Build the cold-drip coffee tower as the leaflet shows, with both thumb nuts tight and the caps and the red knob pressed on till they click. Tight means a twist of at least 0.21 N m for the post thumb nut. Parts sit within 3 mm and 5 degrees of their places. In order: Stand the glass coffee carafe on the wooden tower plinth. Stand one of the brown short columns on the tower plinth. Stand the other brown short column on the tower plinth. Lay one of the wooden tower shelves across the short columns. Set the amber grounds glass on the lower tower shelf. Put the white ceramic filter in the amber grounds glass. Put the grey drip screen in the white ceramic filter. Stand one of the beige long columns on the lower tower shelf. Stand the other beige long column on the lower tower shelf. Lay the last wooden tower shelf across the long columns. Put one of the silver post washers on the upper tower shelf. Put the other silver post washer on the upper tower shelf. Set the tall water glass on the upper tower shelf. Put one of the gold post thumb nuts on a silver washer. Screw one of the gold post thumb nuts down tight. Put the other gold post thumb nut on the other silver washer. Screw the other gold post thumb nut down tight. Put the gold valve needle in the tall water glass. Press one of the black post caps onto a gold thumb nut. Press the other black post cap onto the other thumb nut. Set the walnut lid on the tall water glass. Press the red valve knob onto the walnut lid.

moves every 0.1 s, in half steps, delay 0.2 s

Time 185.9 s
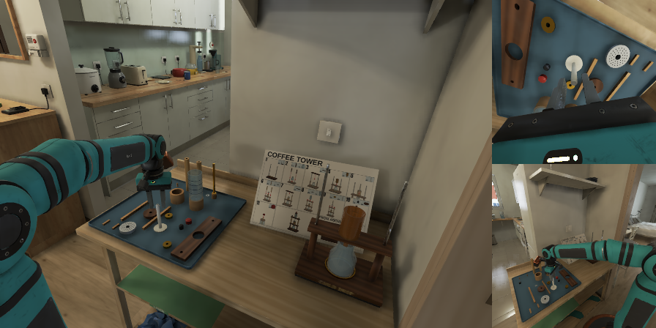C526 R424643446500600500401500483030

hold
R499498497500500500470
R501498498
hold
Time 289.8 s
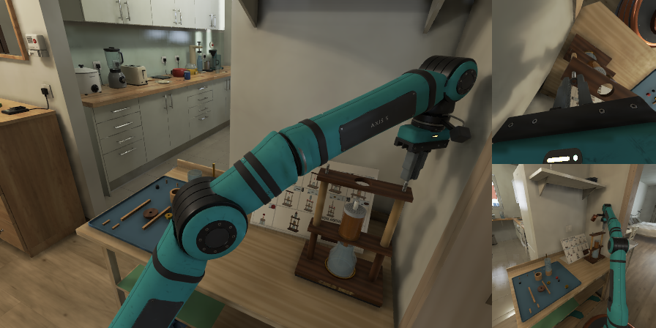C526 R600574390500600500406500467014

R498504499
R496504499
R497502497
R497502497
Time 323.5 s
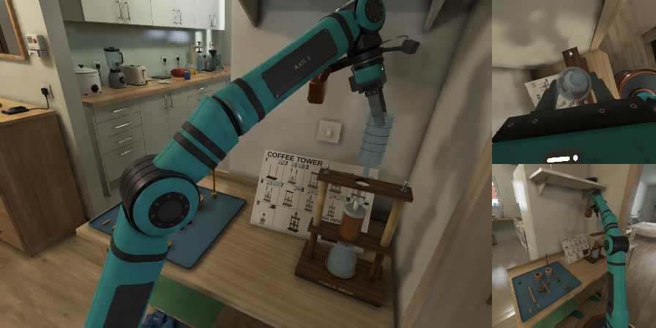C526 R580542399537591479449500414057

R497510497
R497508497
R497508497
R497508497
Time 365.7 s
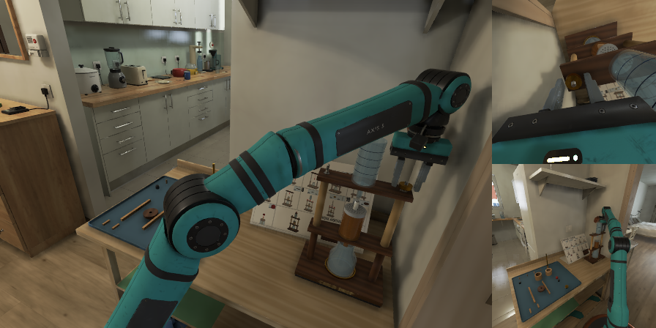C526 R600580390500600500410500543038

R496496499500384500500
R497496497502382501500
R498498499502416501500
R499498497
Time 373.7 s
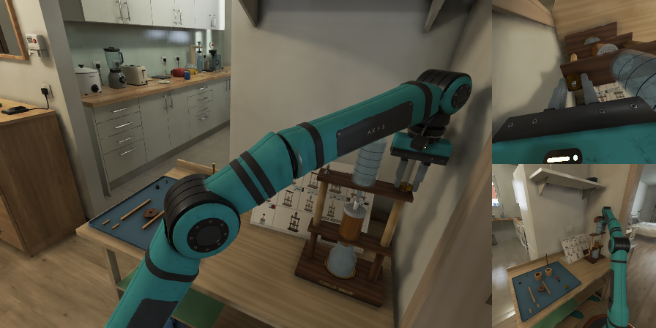C526 R600581390500600500410500543027

hold
hold
R499498497
R499498497500484500500
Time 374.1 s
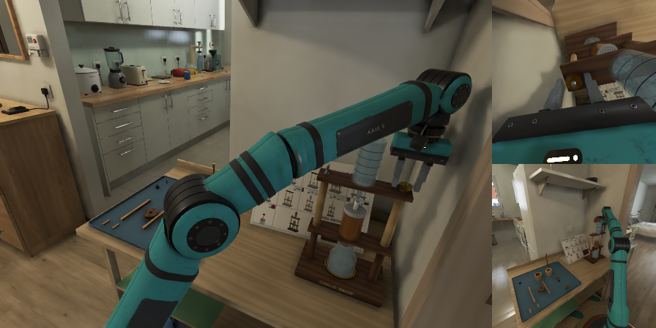C526 R600580390500600500410500543038

R499498497501444498500
R498496499501404498500
R496496499500378500500
R497496497500388500500
R499498497500428500500
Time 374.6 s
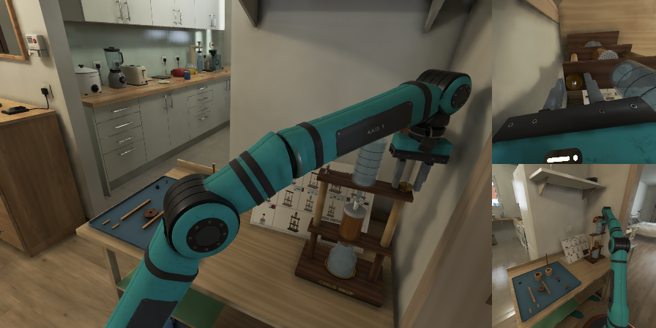C526 R600580390500600500400500508038

hold
hold
hold
R497496497500500500481
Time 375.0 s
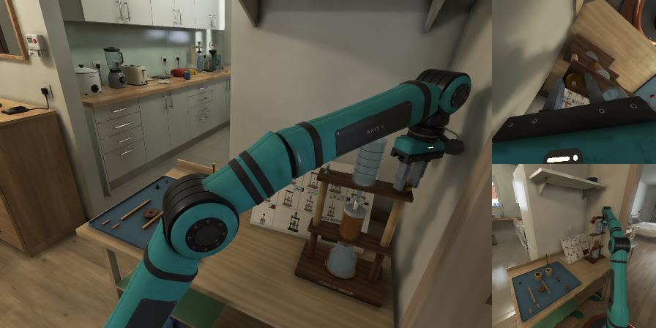C526 R600580390501600500406500467038

hold
hold
hold
R496498499500504500500
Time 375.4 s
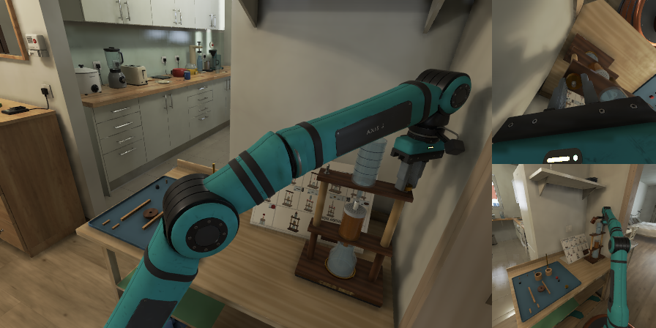C526 R600580390500600500406500467027

R496498499500536500500
R496498499500578500500
R496498499500612500500
R497498497500622500500
R497496497500592500500
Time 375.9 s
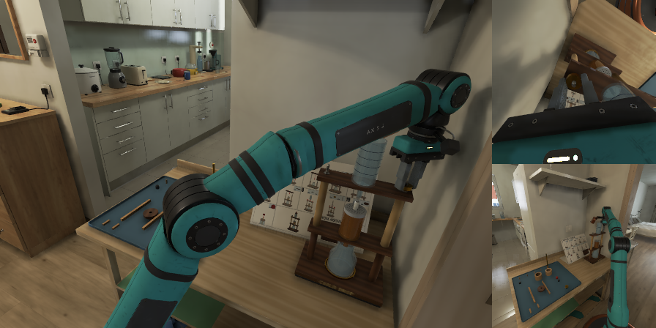C526 R600580390500600500400500494027

R497496497500550500500
hold
hold
hold
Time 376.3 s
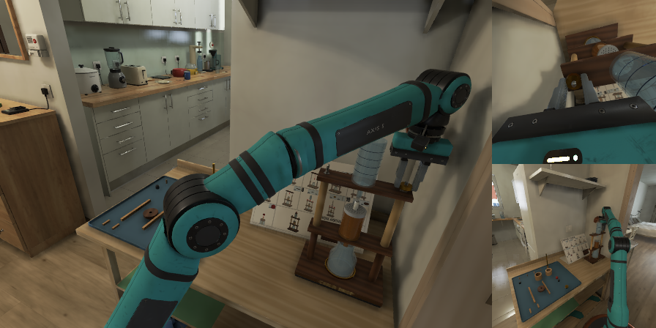C526 R600580390500600500410500543027

R496496499500500500511
hold
hold
R499498497
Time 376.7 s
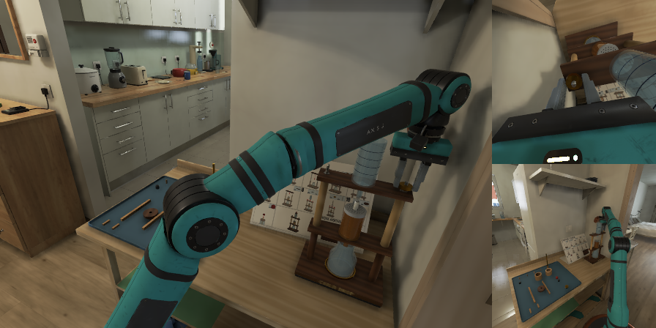C526 R600580390500600500410500543038

R499498497500484500500
R499498497500444500500
R499498497500404500500
R498498499502380501500
R497496497502390501500
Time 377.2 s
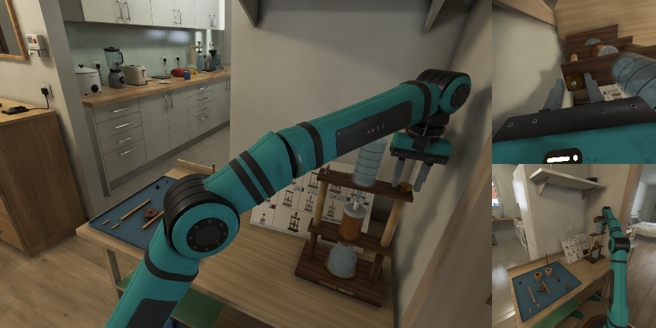C526 R600580390500600499403500526038

R497496497500428500500
R497496497500468500500
hold
hold
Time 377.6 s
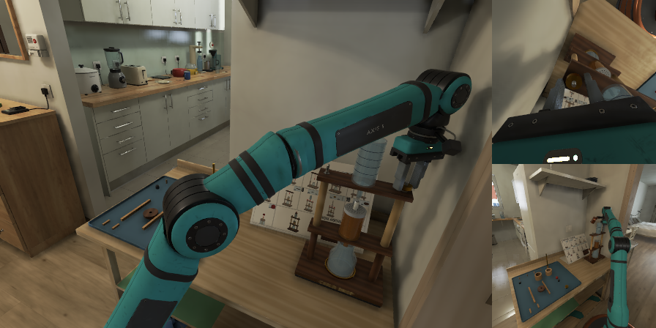C526 R600580390500600500405500468038

hold
R496496499500500500481
hold
hold
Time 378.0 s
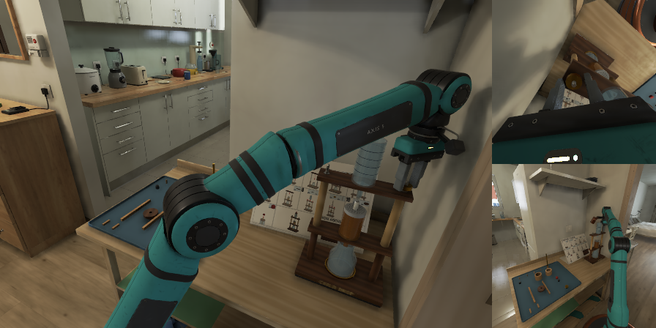C526 R600580390500600500406500467038

hold
R499498497500518500500
R499498497500558500500
R499498497500598500500
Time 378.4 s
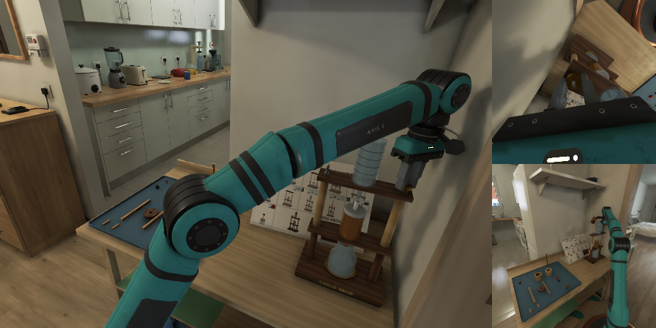C526 R600580390500600500405500468027

R499498497500620500500
R497498497500610500490
R496498499500570500500
hold
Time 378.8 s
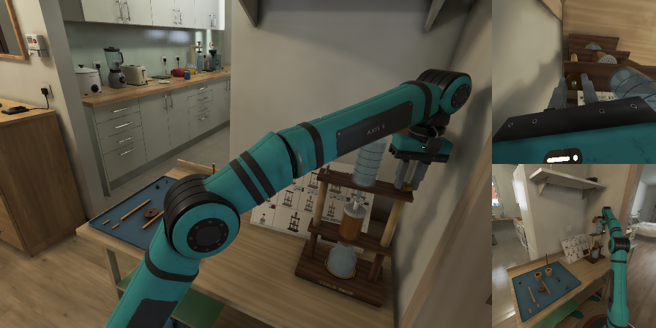C526 R600580390500600500405500531027

R496496499500506500500
hold
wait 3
R497496497500500500511
hold
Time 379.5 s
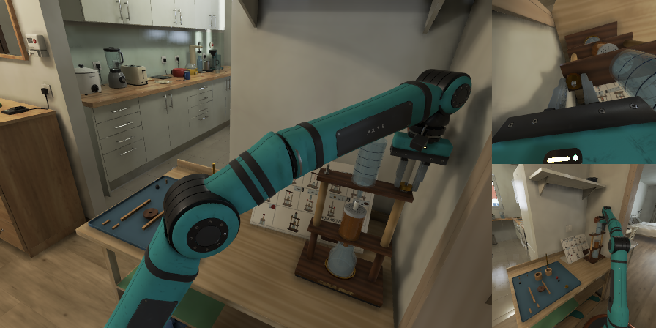C526 R600580390500600500410500543027

R499498497
hold
R498498499500484500500
R496496499500444500500
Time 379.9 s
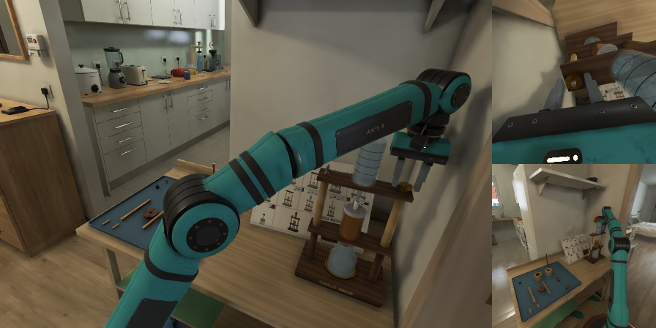C526 R600580390500600500410500543038

R497496497500404500500
R497496497500380500500
R499498497500388500500
R499498497500428500500
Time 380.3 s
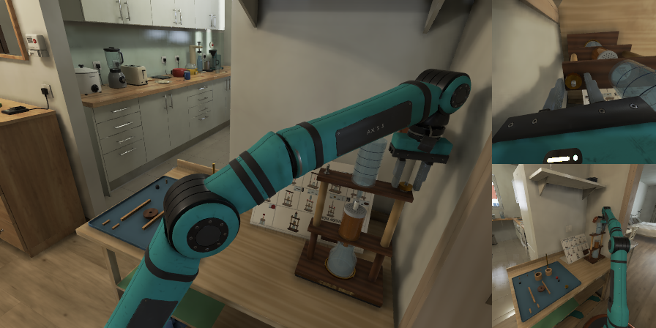C526 R600580390500600500400500508038

hold
hold
R496496499
R496496499502500501481
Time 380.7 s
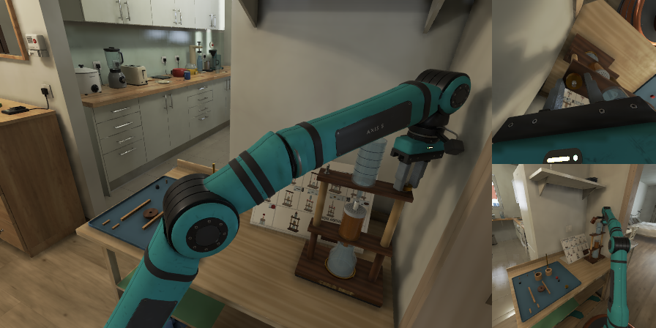C526 R600581390500600500406500467038

hold
hold
hold
R499496497500504500500
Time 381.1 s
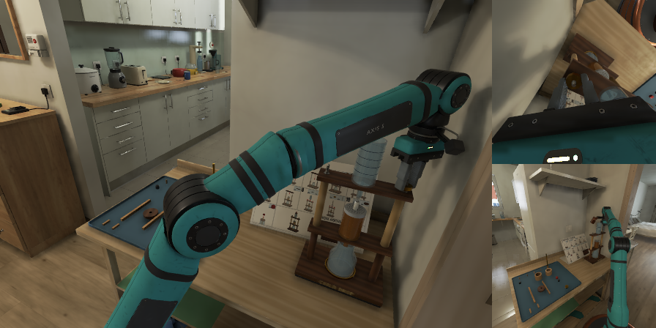C526 R600580390500600500406500467027

R499496497500536500500
R499496497500578500500
R497496497500612500500
R497496497500622500500
R497496497500592500500
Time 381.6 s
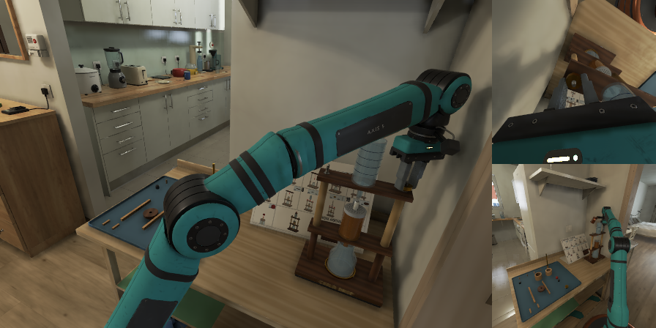C526 R600580390500600500400500494027

R497496497500550500500
hold
hold
hold
